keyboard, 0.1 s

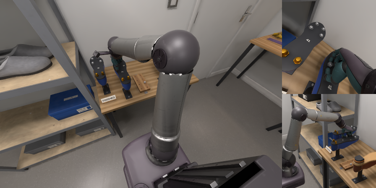R -168 459 578, 1 100 -2, -35 2 94, 13, tips 18 27 106, 18 66 108, 7 44 71, -9 40 62, -22 40 56. Base. Camera 626, 0 79 61, 100 0 0

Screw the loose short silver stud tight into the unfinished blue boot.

> q9 ring 0 0 2 little 0 0 1
